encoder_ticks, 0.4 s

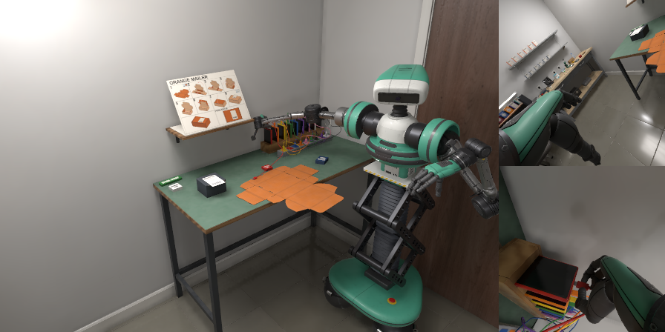R joints 4 86 -8 51 21 -98 32, 127 -846 1026, -91 -2 -41, -1 -100 8, 0, tips 16 37 106, 18 60 108, 7 45 63, -10 43 56, -22 42 51. L joints 7 48 44 132 85 -97 -6, 369 342 1129, 24 -13 -96, -84 46 -27, 96, tips 15 12 123, 21 -106 124, 4 -106 125, -13 -107 122, -28 -104 102. Torso joints 273. Base. Camera 1499 896 1763, -52 -75 -42, -81 58 -4
2095,3026,1953,2632,2289,937,2410,0,16,37,106,18,60,108,7,45,63,-10,43,56,-22,42,51,2132,2589,2554,3552,3014,950,1975,96,15,12,123,21,-106,124,4,-106,125,-13,-107,122,-28,-104,102,273,0,0,2048

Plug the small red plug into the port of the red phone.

2128,3007,1945,2623,2260,938,2399,0,21,56,94,23,39,94,7,45,63,-10,43,56,-22,42,51,2133,2591,2552,3553,3014,951,1978,96,15,12,123,21,-106,124,4,-106,125,-13,-107,122,-28,-104,102,273,0,0,2048
